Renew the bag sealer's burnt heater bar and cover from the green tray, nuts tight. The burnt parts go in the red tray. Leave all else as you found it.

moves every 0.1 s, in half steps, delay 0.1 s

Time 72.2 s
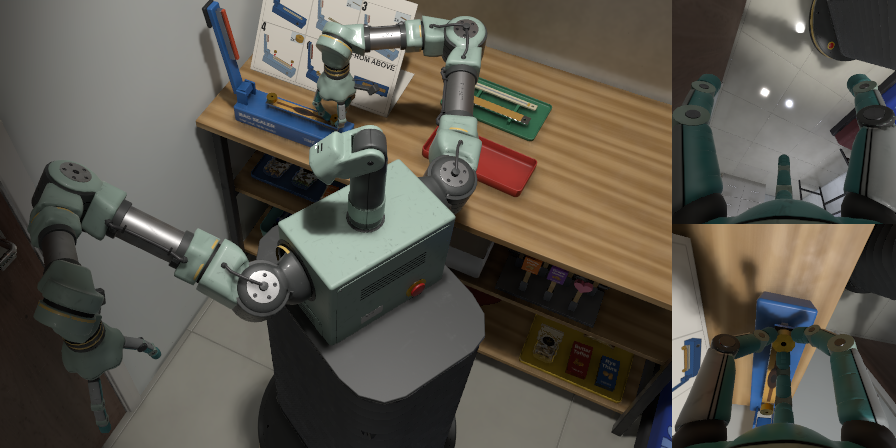C553 R507828572500600500437500422021t500483646i516509645m482510646e577765566 L411785378500600500583500556142t500582647i571459647m429459647e392743442

R502496497500366500500t500515493i484491491m520490489
R502496497500366500500t500516492i483491490m521490488e495478497
R502496497500368500500
R500496496500368500500i484491491m521490489
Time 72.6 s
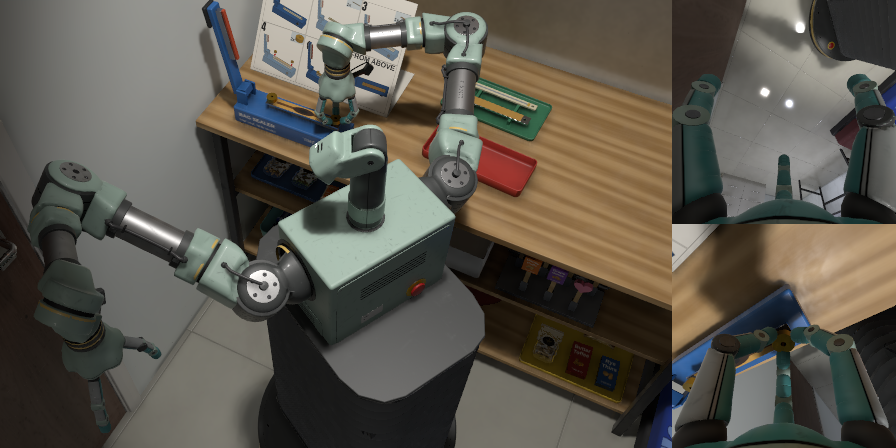C553 R507828572500600501514501401021t500482646i515509645m482509646e578762566 L411785378500600500583500556142t500582647i571459647m429459647e392743442

R501496494500368500500
R501496494500368500500
R503496495500368500500
R503496495498368499500
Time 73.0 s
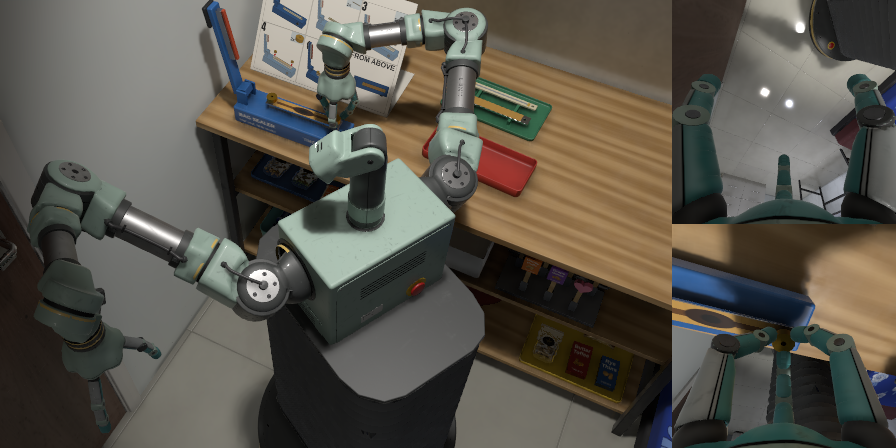C553 R507828572499600501587501451021t500482646i516508645m483509646e577758565 L411785378500600500583500556142t500582647i571459647m429459647e392742442

R503496495498366499500
R504496493500366500500
R504496493500368500500
R506496494500368500500i482492490m519489489
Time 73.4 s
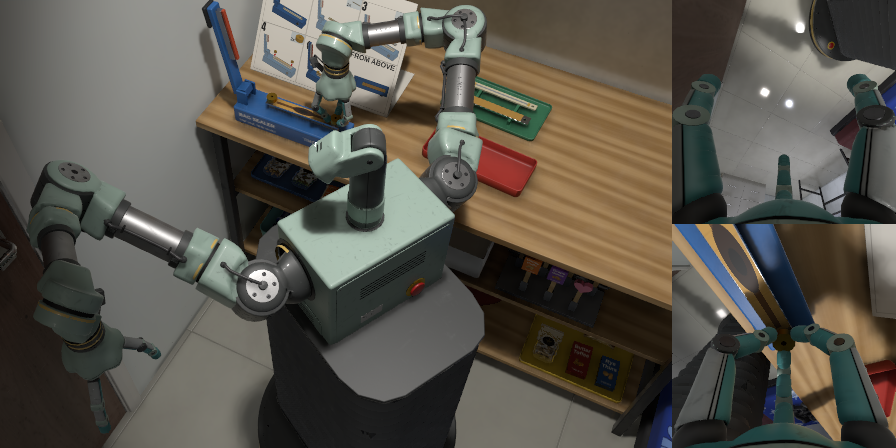C553 R507827572499600500598501520021t500482646i517508646m484510646e577757565 L411785378500600500583500556142t500582647i571459647m429459647e392742442

R505496496499368497500e490482496
R505496496498368499500
R505496496500368500500
R507496497500368500500
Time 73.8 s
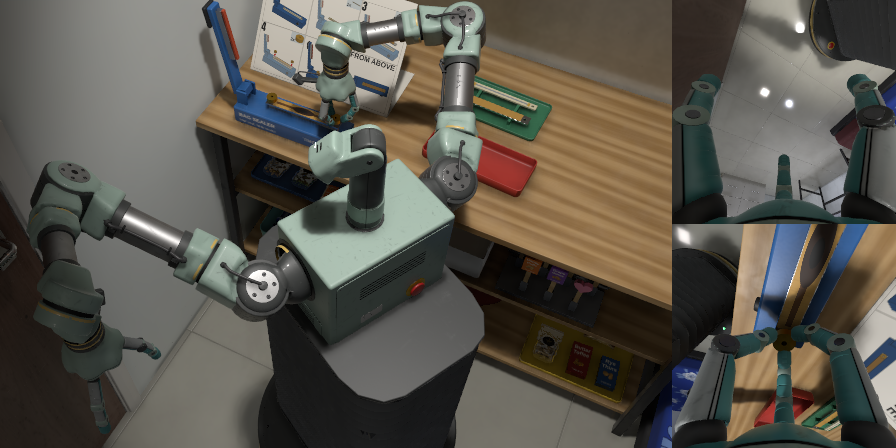C553 R507827572500600500552500585021t500483646i517508646m484510646e576754564 L411785378500600500583500556142t500582647i571459647m429459647e392742442

R507498497500368500500
R506498499498368499500i480492489m518487489
R506498499498368499500
R506498499500376500500
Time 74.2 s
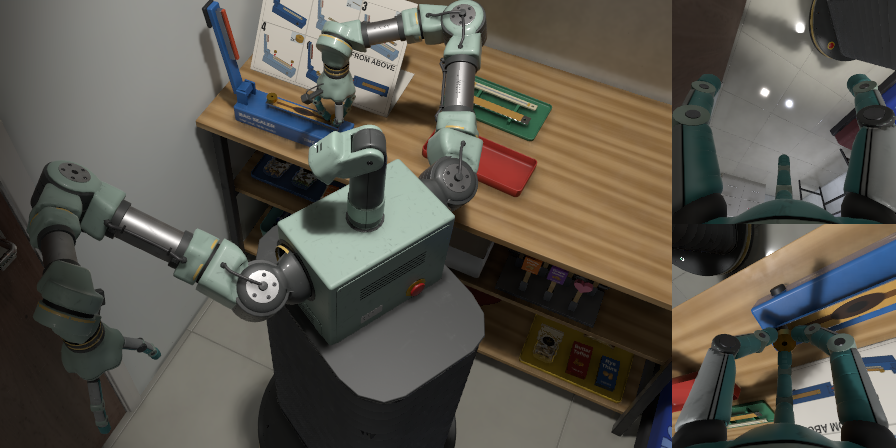C553 R507827571500600500474500596021t500483646i517509646m483510646e576752563 L411785378500600500583500556142t500582647i571459647m429459647e392742442

R506496499500414500500
R506496499500456500500
R504494500
R503494499t500512494i485493492m517489491
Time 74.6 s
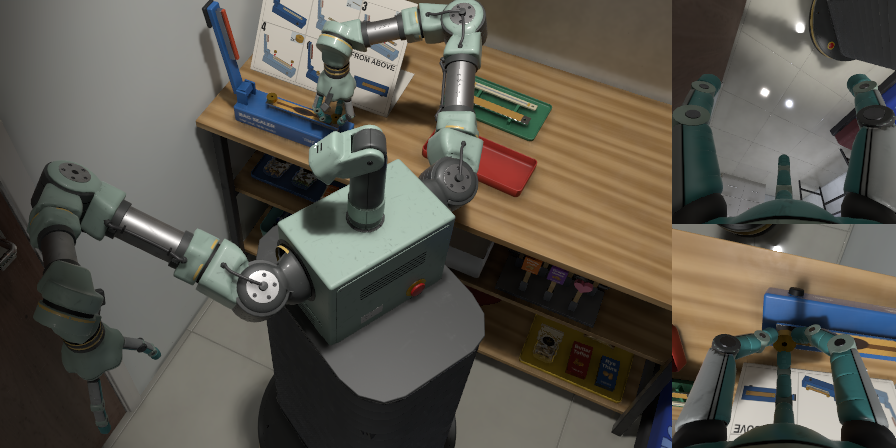C553 R507827571500600499431500572021t500484646i516509645m482510646e575751563 L411785378500600500583500556142t500582647i571459647m429459647e392743442

Rt500513493i483492491m519488489
Rt500514493i482491490m520487488
hold
hold
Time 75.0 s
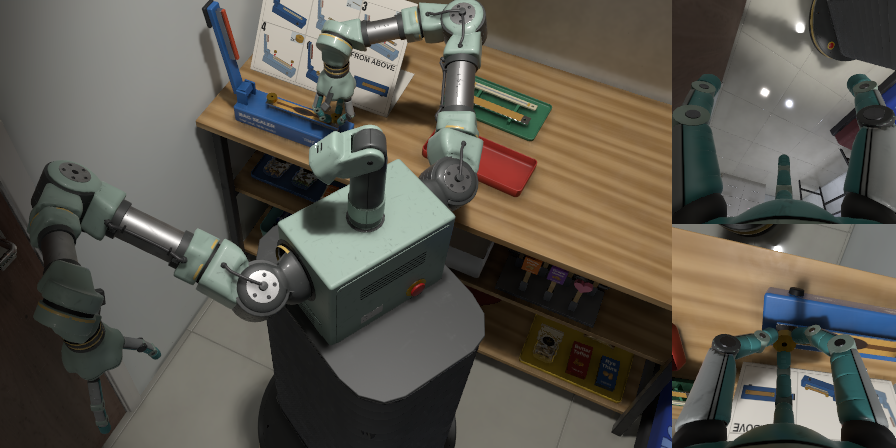C553 R507827571500600499431500573021t500484646i515510645m482510647e575751563 L411785378500600500583500556142t500582647i571459647m429459647e392743442

R503500499t500507497i491495496m511493495
R503502499t500500499i500500501m501500500
R503506499t500499500i501501500m499501500
R503506499t500498500i502501500m498501500
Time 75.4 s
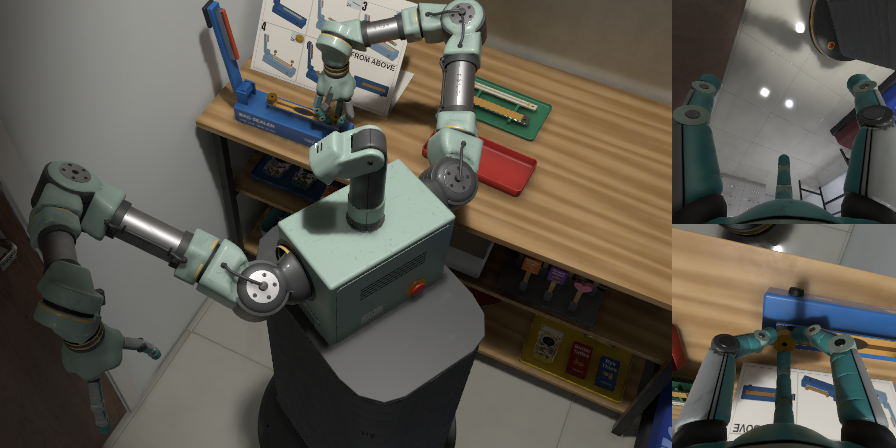C553 R507827571500600500431500573023t500482646i517510646m481511647e575751563 L411785378500600500583500556142t500582647i571459647m429459647e392743442

Rt500497500i502501499m497501499
Rt500493500i505503500m495502500
R503500499t500493500i506503500m497502499
Rt500495501i504502501m498501500
